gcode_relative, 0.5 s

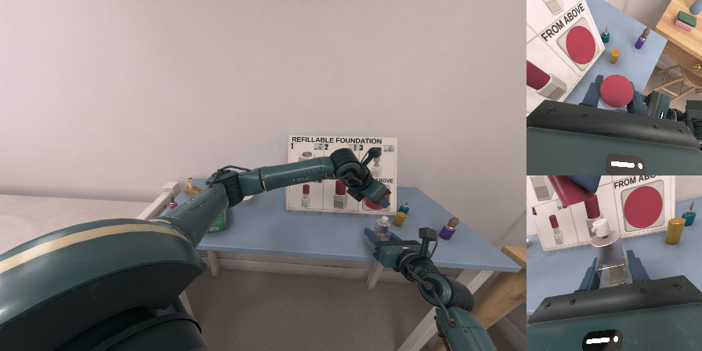R 633 95 798, 68 71 -21, 72 -69 0, 44. L 650 123 903, 67 -36 -65, -48 -88 0, 39. Base. Head 44 27. Camera 94 64 1211, 63 62 -46, 70 -71 0

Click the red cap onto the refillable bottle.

T1 G91 G1 X0.0 Y0.0 Z0.0 A0.0 B0.0 C0.0 S20.5
T2 G91 G1 X-9.0 Y-34.2 Z-25.1 A0.0 B-0.2 C2.3 S27.9
